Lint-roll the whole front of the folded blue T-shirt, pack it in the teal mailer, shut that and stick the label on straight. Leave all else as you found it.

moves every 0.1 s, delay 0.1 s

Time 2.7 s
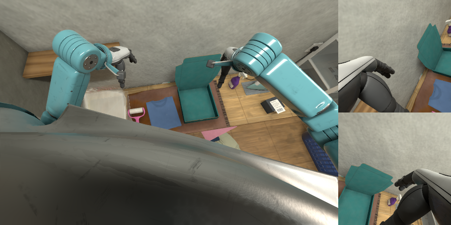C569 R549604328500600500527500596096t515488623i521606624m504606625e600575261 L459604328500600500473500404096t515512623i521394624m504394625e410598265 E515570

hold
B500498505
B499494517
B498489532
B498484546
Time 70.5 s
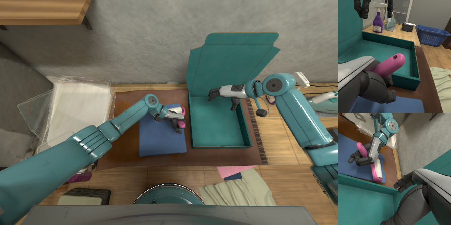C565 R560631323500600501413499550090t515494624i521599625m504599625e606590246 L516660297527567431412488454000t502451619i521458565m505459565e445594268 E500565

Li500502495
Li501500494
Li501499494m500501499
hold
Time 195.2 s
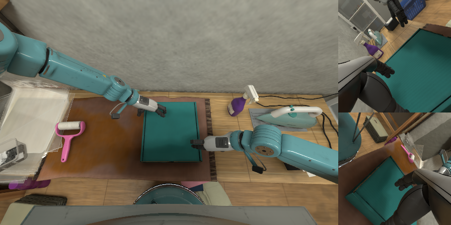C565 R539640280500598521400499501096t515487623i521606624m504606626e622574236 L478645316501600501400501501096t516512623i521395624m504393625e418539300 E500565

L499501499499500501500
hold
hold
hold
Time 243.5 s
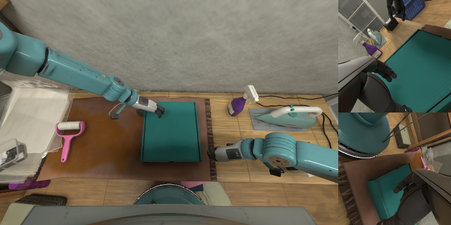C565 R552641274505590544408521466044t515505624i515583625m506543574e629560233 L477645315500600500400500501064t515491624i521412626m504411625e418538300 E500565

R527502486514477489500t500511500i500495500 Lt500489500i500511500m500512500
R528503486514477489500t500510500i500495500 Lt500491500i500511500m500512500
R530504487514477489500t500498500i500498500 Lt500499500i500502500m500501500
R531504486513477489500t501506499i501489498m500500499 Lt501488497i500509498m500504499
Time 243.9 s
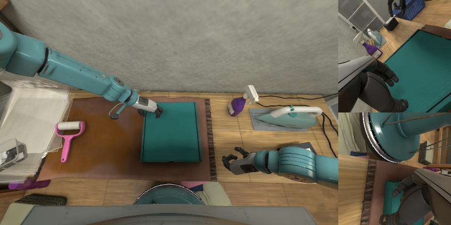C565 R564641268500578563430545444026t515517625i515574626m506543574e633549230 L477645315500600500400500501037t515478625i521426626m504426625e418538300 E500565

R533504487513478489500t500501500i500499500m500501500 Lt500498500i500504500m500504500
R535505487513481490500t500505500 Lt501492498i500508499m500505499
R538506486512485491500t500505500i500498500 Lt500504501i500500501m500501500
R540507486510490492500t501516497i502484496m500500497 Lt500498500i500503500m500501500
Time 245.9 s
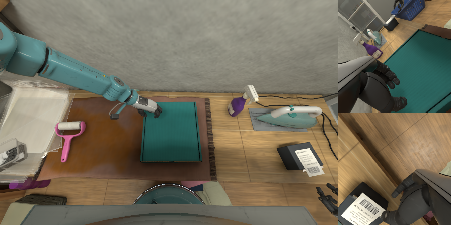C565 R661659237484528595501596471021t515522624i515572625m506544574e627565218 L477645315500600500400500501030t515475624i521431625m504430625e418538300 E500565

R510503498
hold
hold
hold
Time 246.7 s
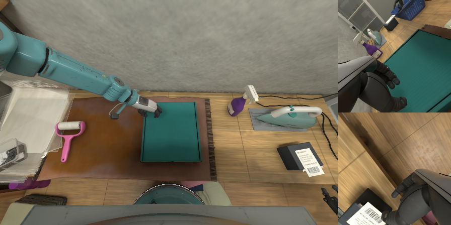C565 R666660237485526595504597474019t515524624i515571625m506544574e623573215 L477645315500600500400500501030t515475624i521431625m504430625e418538300 E500565

R495504521t500504500i500495500
R495505522t500503500i500496500
R495505521t501507498i501492498m500500499
R495504518t500500501i500498500m499500500
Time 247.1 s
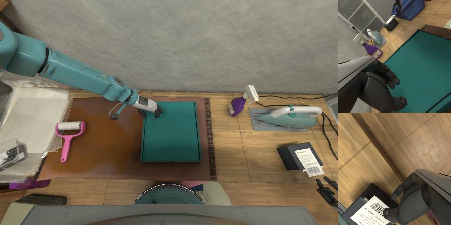C565 R663663246485526595504597474011t515528624i516565625m506544574e625570220 L477645315500600500400500501030t515475624i521431625m504430625e418538300 E500565

R496503516t500505499i500494499m500500499
R498502509t501514496i502486496m500500497
R499501503t499499500i499502500m500500501
Rm500500501
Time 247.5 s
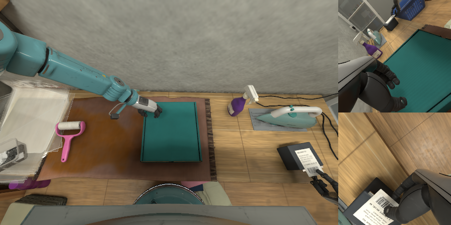C565 R662664252485526595504596474000t516538622i517554623m506544572e625569222 L477645315500600500400500501030t515475624i521431625m504430625e418538300 E500565

Rm500500502
Rt500499501i500501501
Rt500504501i500498501
Rt500505500i500497500
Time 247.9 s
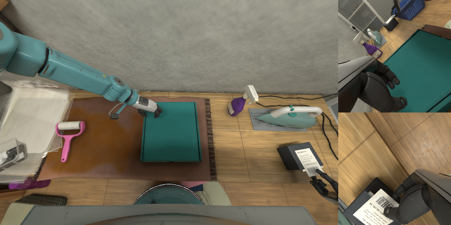C565 R662664252485526595504596474008t515531624i516562625m506544574e625569223 L477645315500600500400500501030t515475624i521431625m504430625e418538300 E500565

Rt500505500i500495500
Rt500505500i500495500
Rt500504500i500496500
Rt500505500i501495500
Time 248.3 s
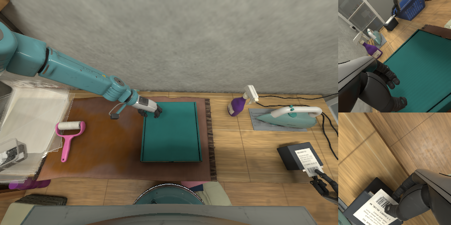C565 R662664252485526595504596474000t515537625i516557626m506544574e625569223 L477645315500600500400500501030t515475624i521431625m504430625e418538300 E500565

Rt500505500i501495500
Rt500505500i501495500
Rt501508497i501492497m500500499
R500500500t502520491i503481490m500500497
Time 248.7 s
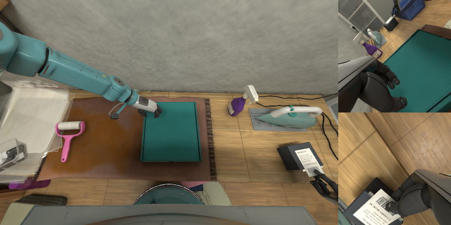C565 R662664252485526595504596474000t515540625i517553626m506544574e625569222 L477645315500600500400500501030t515475624i521431625m504430625e418538300 E500565

Rt504531483i506471482
Rt504532482i506470481m500500497
R501499499t504531483m500500497
R500494498m500500497
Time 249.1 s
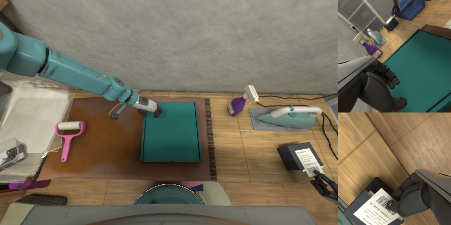C565 R662663252485526595504597474000t515543623i517552625m506544571e626569223 L477645315500600500400500501030t515475624i521431625m504430625e418538300 E500565

R500487497t505530484m500500497
R501478496m500500497
R501472497
R500469497500500500500i506470483m500500497
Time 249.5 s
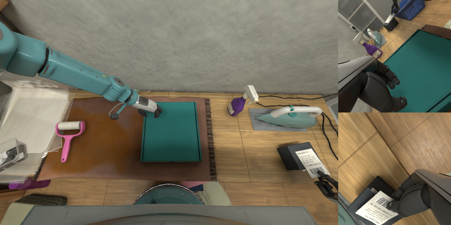C565 R662657251485526595504596474000t514543623i517551625m506544567e631557223 L477645315500600500400500501030t515475624i521431625m504430625e418538300 E500565

R500470497
R501475498m500500497
R501482499
R500491499
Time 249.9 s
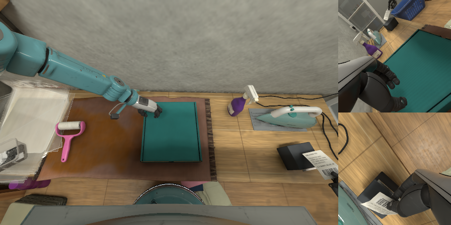C565 R662646250485527595504596474000t514543623i517551625m506544564e633547224 L477645315500600500400500501030t515475624i521431625m504430625e418538300 E500565

hold
Ri506470482m500501499
R500500500
R498500501
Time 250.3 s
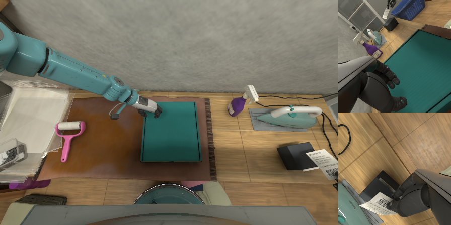C565 R662644250485526595504596474000t514543623i517551625m506545563e634545224 L477645315500600500400500501030t515475624i521431625m504430625e418538300 E500565

R491500503
R480500506500501500500
R464499511
R450499514499501500500
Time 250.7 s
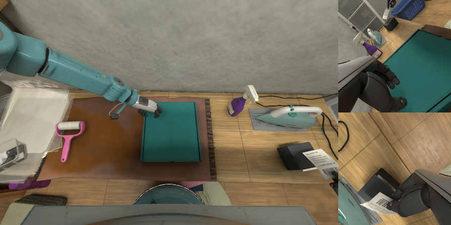C565 R656644251486526595504596474000t514543623i517551625m506545562e634540224 L477645315500600500400500501030t515475624i521431625m504430625e418538300 E500565

R442498517499502500500
R438498518499502500500
R436499519499502500500
R436499518499501500500t507530483
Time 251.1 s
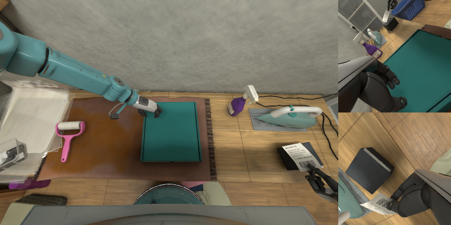C565 R631643259489528595503596472000t514543623i517551625m506545562e635535225 L477645315500600500400500501030t515475624i521431625m504430625e418538300 E500565

R436499518499501500500
R436499519499501500500
R436499519499502500500
R437499518499502500500
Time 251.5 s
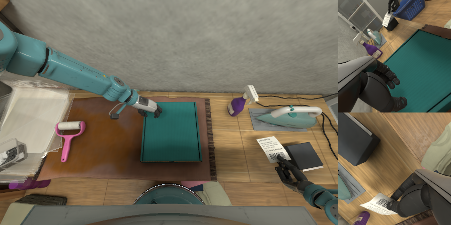C565 R604642267492529595503596471000t514543623i517551625m506545562e634542226 L477645315500600500400500501030t515475624i521431625m504430625e418538300 E500565

R437499518499501500500e492541509
R437499518499501500500e487547515
R437499519499502500500e481553516
R436499518498502500500e473557517
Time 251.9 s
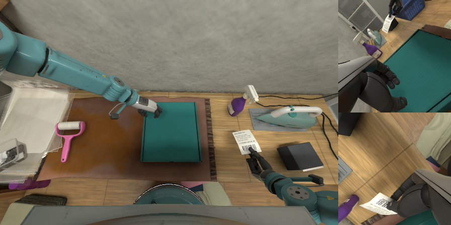C565 R576642275494531595502595469000t514543623i517551625m506545562e629562231 L477645315500600500400500501030t515475624i521431625m504430625e418538300 E500565

R436499518498502500500e466558520
R437499519499502500500e458556523
R437500519499502500500e451552523
R437499518499502500500e445546522
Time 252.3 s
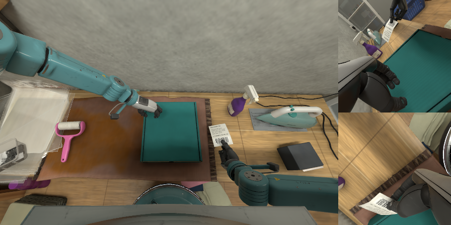C565 R553642282497533594501594467000t514543623i517551625m506545562e617581238 L477645315500600500400500501030t515475624i521431625m504430625e418538300 E500565

R440501515e444537520
R445504512500501500500
R451507509500501500500t508530484
R456509506
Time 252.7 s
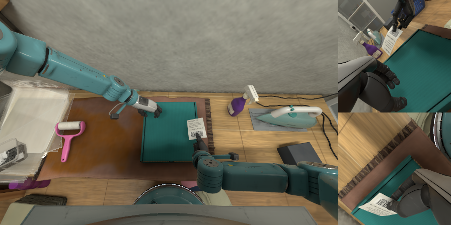C565 R524643290499534594501594466000t514543623i517551625m506545562e588600248 L477645315500600500400500501030t515475624i521431625m504430625e418538300 E500565

R458511504
R460513503
R467511502
R475508501
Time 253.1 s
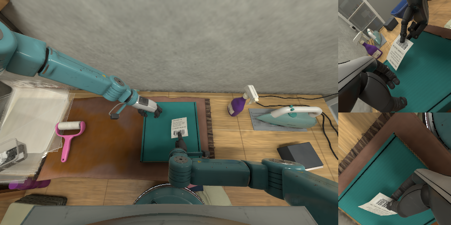C565 R509647291500534594501594466000t514543623i517551625m506545562e574604249 L477645315500600500400500501030t515475624i521431625m504430625e418538300 E500565

R487504500
hold
R500500500
hold
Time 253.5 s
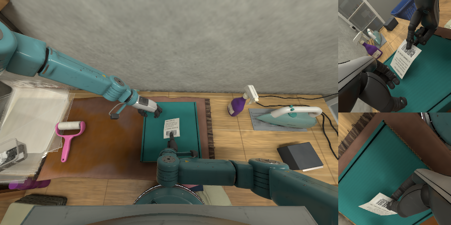C565 R502649292500534594500594466000t514543623i517551625m506545562e568605250 L477645315500600500400500501030t515475624i521431625m504430625e418538300 E500565

R500500500499500501500 L502501500
R500502500499501505500 L508502500
R500504500500502509500 L514503500
R500505500500503513500 L520504500
R500505501500504515500 L523505500500499500500
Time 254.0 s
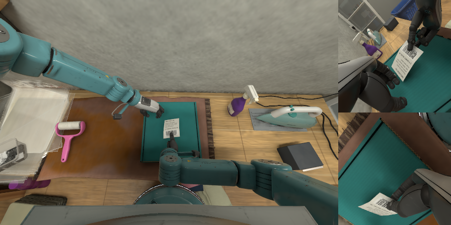C565 R502650292498534594491593466000t514543623i517551625m506545562e571605248 L481646315500600500400500501030t515475624i521431625m504430625e422540301 E500565

R500505501500503514500 L522505499
R500504500500502511500 L517504500
R500502500500501506500t509530484 L510503500
hold
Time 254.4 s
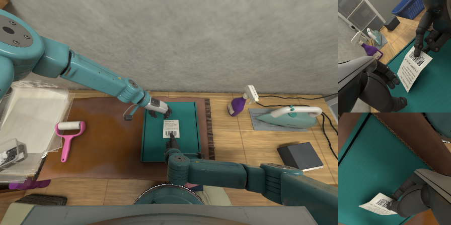C565 R502652292496534594472590466000t514543623i517551625m506545562e576604246 L490648315500600500400500500030t515475624i521431625m504430625e428542302 E500565

hold
hold
R500504500 L507503499
R500507501 L514507498
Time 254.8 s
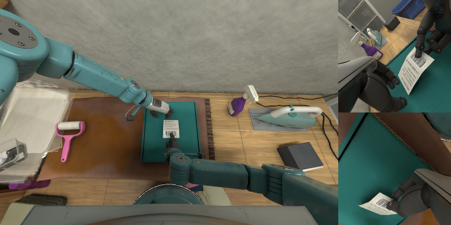C565 R501652292496534594472590466000t515543623i517551625m506545562e576604246 L490649315500600500400500500030t515475624i521431625m504430625e429543302 E500565

R500508501 L518509497
R500508501 L519510497
R500508501 L519511497
R500507501 L516513498
